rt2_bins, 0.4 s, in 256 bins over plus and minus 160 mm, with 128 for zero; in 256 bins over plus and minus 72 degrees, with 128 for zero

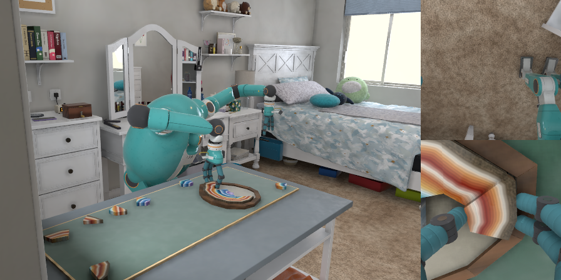R 408 -353 39, -3 2 -100, -84 55 3, 43, tips 0 -30 146, 12 30 147, -12 30 147. L 428 406 110, 0 0 -100, 0 -100 0, 126, tips 0 75 145, 12 -74 147, -12 -74 147. Base. Camera 948 -1631 575, -39 89 -25, 91 41 2

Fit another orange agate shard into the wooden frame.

0 128 128 128 128 128 128 159 128 126 128 128 130 128 128 130 128 128 128 128 128 128 128 0 128 128 128 128 128 128 128 128 128 128 128 128
